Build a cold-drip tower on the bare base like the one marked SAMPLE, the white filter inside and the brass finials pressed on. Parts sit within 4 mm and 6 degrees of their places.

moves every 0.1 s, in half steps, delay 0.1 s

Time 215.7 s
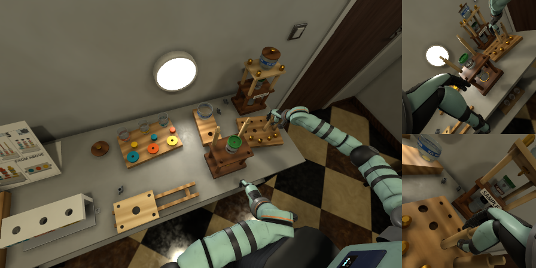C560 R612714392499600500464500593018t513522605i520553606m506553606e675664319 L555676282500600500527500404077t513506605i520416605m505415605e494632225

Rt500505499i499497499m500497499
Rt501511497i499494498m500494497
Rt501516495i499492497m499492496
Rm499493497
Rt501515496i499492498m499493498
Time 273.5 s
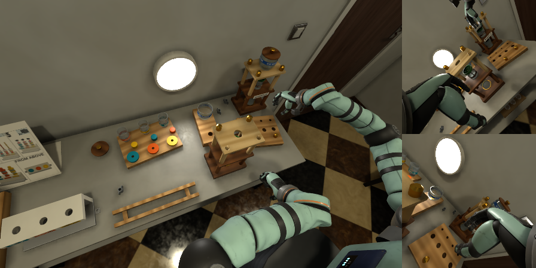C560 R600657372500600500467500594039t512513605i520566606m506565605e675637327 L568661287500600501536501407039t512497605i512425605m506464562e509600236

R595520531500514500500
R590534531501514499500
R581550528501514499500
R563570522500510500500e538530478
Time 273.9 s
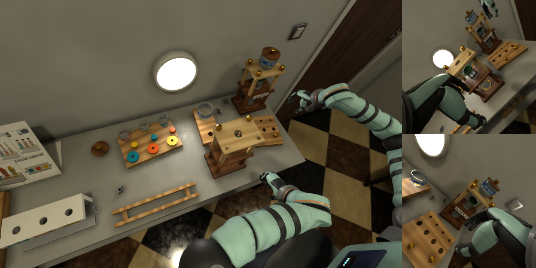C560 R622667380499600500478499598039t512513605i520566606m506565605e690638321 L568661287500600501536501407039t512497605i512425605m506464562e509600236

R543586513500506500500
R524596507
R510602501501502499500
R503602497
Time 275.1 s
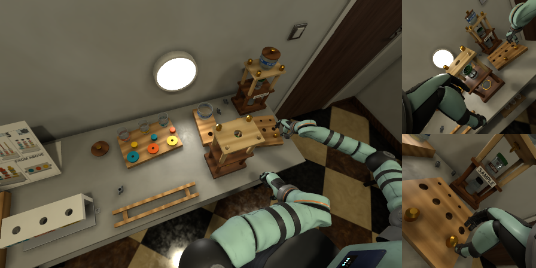C560 R626723381500600500480500598039t512513605i520566606m506565605e689665313 L568661287500600501536501407039t512497605i512425605m506464562e509600236

R500504497
hold
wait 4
R497494497
hold
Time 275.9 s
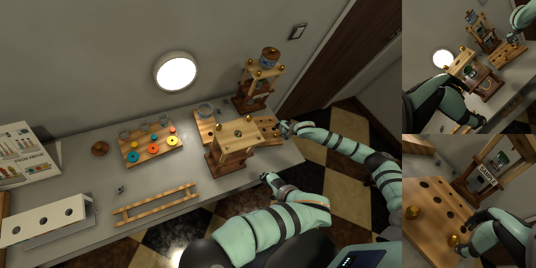C560 R626724381500600500480500598039t512513605i520566606m506565605e689666313 L568661287500600501536501407039t512497605i512425605m506464562e509600236

hold
hold
R501520496t500506500i500494500m500495500
R501542493
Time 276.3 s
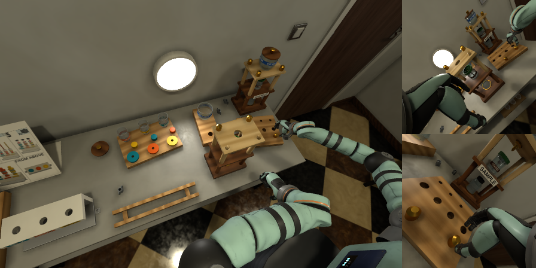C560 R626727381500600500481500598035t512515605i520563606m506563605e689667313 L568661287500600501536501407039t512497605i512425605m506464562e509600236

R501542496i500494500m500495500
R500532497t500505500i500494500m500495500
R500516497t500504500i500494500m500495500
Rt500504500i500494500m500495500
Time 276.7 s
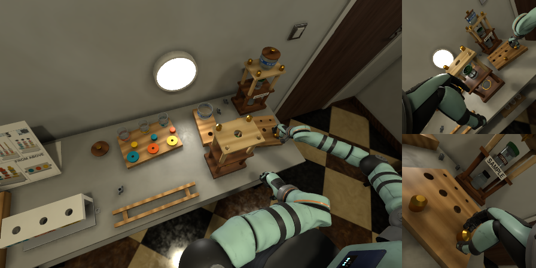C560 R626734381500600500480500598024t513520605i520557606m505558605e687670312 L568661287500600500536501407039t512497605i512425605m506464562e509600236

Rt500505500i500493500m500495500
Rt500505500i500494500m500495500
R500496497t500501499i500498499m500499499
Rt501506498i499497498m500498499
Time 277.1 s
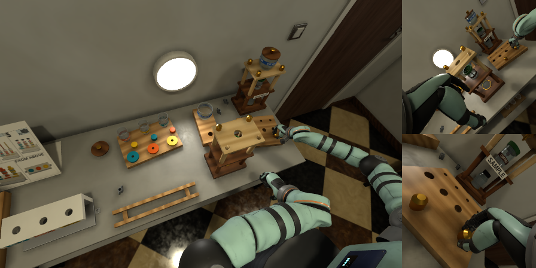C560 R626734381500600500480500598018t512522605i521552606m506554605e687670311 L568661287500600501536501407039t512497605i512425605m506464562e509600236

Rt501510497i499496498m500497498
Rt501511497
Rt501511497i499495498m500496498
Rt501511497i499493498m499495498
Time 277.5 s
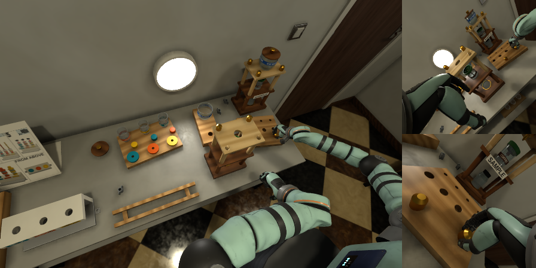C560 R626734381500600500480500598016t513524604i520552605m506554605e687670311 L568661287500600500536501407039t512497605i512425605m506464562e509600236

hold
R500490497
R499470496
R494446494500498500500
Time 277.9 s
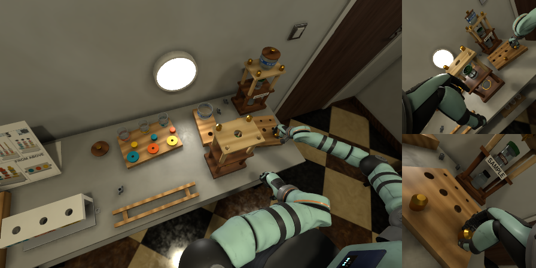C560 R626731381500600500481500598015t512524604i521551605m505553604e688669312 L568661287500600500536500407039t512497605i512425605m506464562e509600236

R480426483500490500500
R466414469500482500500
R454414461500476500500
R447418457499472499500
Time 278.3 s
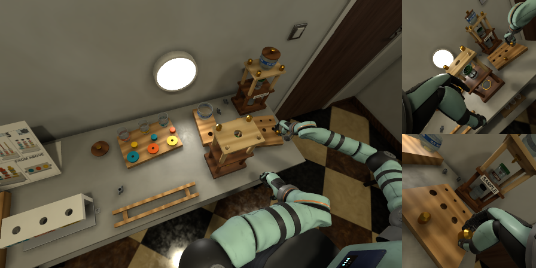C560 R618712375500600501466499594015t512524604i521551605m505553604e690663314 L568661287500600501536501407039t512497605i512425605m506464562e509600236

R446418456499470499500
R446420456500470500500
R446420456499470501500
R446420456499472501500
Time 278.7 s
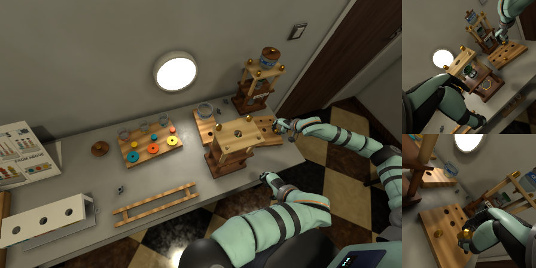C560 R606695365500600500446499584015t512524604i521551605m505553604e689656318 L568661287500600500536500407039t512497605i512425605m506464562e509600236

R444420454500472500500
R444420454499470499500
R444420454497470500500
R446420456499470501500
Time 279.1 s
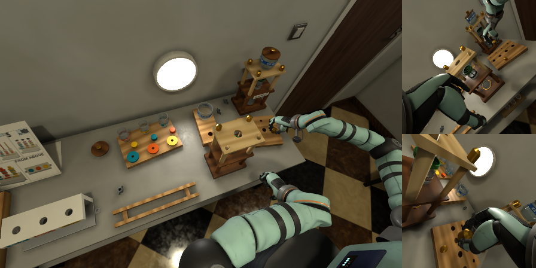C560 R596681357500600500431500572015t512524604i521551605m505553604e683649322 L568661287500600500536501407039t512497605i512425605m506464562e509600236

R446420456500472500500
R446420456500472500500
R446418456500470500500
R446420456500470500500
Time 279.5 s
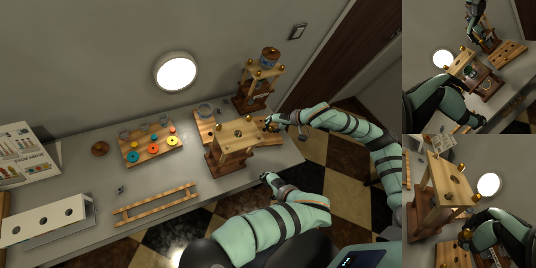C560 R582661347501600500415500553015t512524604i521551605m505553604e673642327 L568661287500600500536501407039t512497605i512425605m506464562e509600236

R446420456499472501500
R447426457499472501500
R456456462500476500500
R466488469500482500500
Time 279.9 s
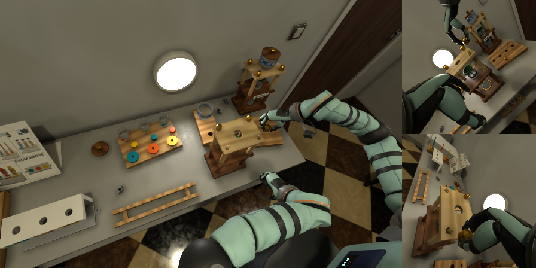C560 R571650338501600500406501535015t512524604i521551605m505553604e661635330 L567661287500600501536501407039t512497605i512425605m506464562e509600236

R481506482
R494512492
R500510497
R501506499501498501500
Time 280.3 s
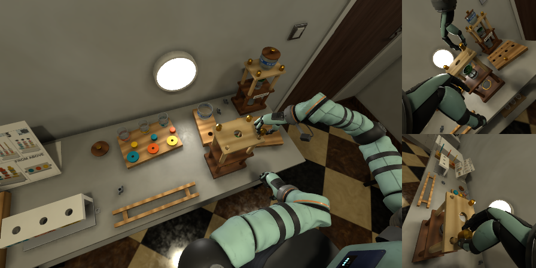C560 R570653337500600500406500533015t512524604i521551605m505553604e659637330 L568661287500600501536501407039t512497605i512425605m506464562e509600236

hold
R500498497500500500500
hold
hold
R500508494
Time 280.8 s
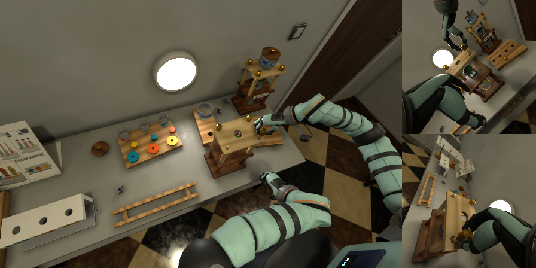C560 R570653337500600500406500533015t512524604i521551605m505553604e660638329 L568661287500600501536501407039t512497605i512425605m506464562e509600236

R498522493
R499522496
R500514497
R500512497
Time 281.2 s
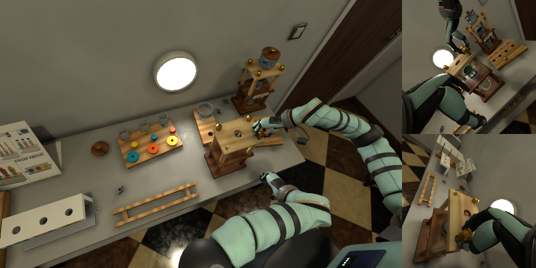C560 R570658337500600500405500533015t512524604i521551605m505553604e660641329 L568661287500600501536501407039t512497605i512425605m506464562e509600236

R500512497
R501508496
R501504496
R500500497
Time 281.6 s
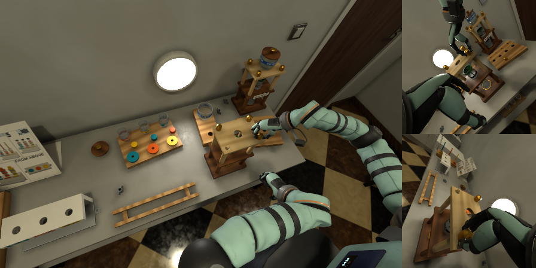C560 R570660337500600500405500533015t512524604i521551605m505553604e661642329 L568661287500600501536501407039t512497605i512425605m506464562e509600236

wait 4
R500500497
Rt502511497i498493498m501496499
hold
hold
Rt501506499i499496499m500498499
Rt499500500i501500500m499500500
Rt500499500i500501500m499501500
Rt500499500i500502500m499502500
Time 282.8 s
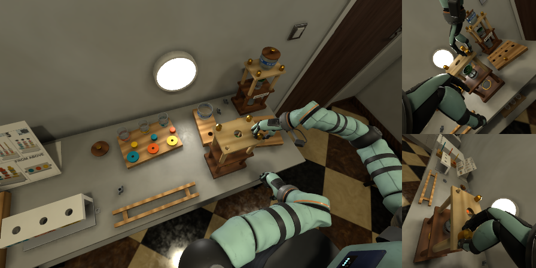C560 R570661337500600500405500533018t512522604i521552605m505554605e661643329 L568661287500600501536501407039t512497605i512425605m506464562e509600236

Rt500498500i500502500m500503500
Rt500497500i500503500m500503500
Rt500492500i500510500m500507500
Rt501494500
Rm500505500
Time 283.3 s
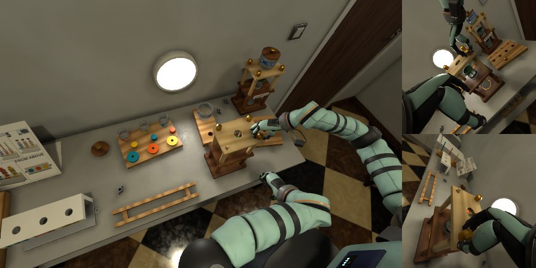C560 R570661337500600500405500533031t512517604i520561605m505561605e661643329 L568661287500600501536501407039t512497605i512425605m506464562e509600236

hold
hold
Rm501501500
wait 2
R500470497t500498500i500502500m500502500
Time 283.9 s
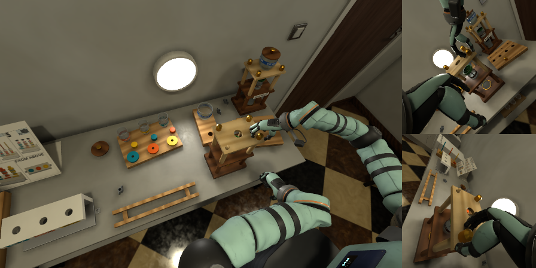C560 R570661337500600500405500533035t513515604i520563605m506563605e661643329 L568661287500600501536501407039t512497605i512425605m506464562e509600236

R503446500500502500500
R516448512500510500500
R532464531500520500500e520484500
R545502546500528500500
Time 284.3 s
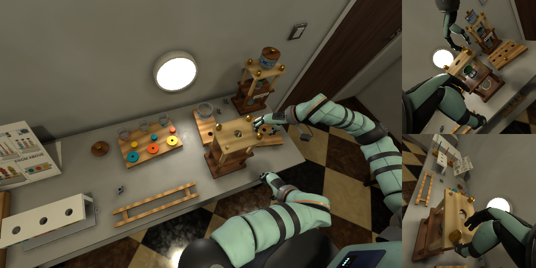C560 R574652342500600500410500543039t513514604i520565605m505565605e662637329 L567660287500600501536501407039t512497605i512425605m506464562e509600236

R555538556500534500500
R557554559500536500500
R557556559501536499500
R556556557501536499500
